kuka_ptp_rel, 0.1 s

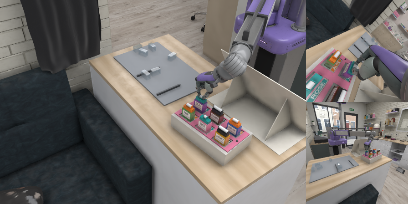R joints -30 92 240 -35 -106 108, 698 255 1031, -1 0 -100, 11 -99 0, 0, tips 15 38 121, 17 63 122, 7 33 70, -8 29 64, -17 31 57. Torso joints 709. Base. Camera 1453 959 1869, -44 -61 -65, -82 58 1

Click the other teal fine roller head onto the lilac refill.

SET_thumb({thumb_x 1.0, thumb_y 1.2, thumb_z -1.1})
